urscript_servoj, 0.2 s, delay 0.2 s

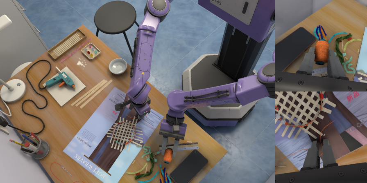R joints 85 -6 66 33 79 82 27, 646 -18 17, 10 -2 -99, -19 -98 0, 13. L joints 97 21 54 80 26 78 90, 683 198 61, 65 40 -64, 53 -85 0, 31. Torso joints 654. Camera 866 398 1103, -24 -41 -88, -73 67 -12
servoj([1.4866, -0.1087, 1.1439, 0.5778, 1.3852, 1.4348, 0.4644]) # right
rq_move(220) # right
servoj([1.6903, 0.3609, 0.9354, 1.3884, 0.4491, 1.3680, 1.5783]) # left
rq_move(171) # left
set_torso([0.654])

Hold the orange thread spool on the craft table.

servoj([1.4691, -0.1241, 1.1431, 0.5450, 1.3845, 1.4265, 0.4559]) # right
servoj([1.6876, 0.3591, 0.9362, 1.3829, 0.4507, 1.3656, 1.5764]) # left
rq_move(255) # left
